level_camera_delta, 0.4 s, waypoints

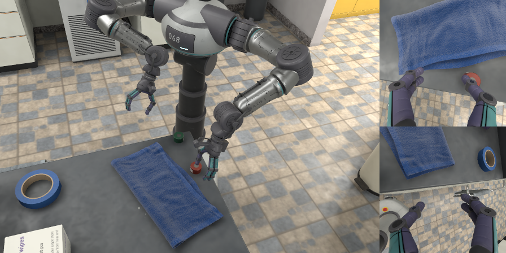R -117 684 742, -32 82 -48, -85 -47 -25, 52, tips 0 -32 96, 8 31 97, -8 32 97. L 79 720 549, -31 89 -32, -37 19 91, 54, tips 0 33 96, 8 -32 97, -8 -33 97. Camera 792, 4 71 70, 100 -6 0

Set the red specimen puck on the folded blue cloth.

R461481540500500500499t500500500i500500500m500500500 L491504544519476503501t500500499i500500500m500500500
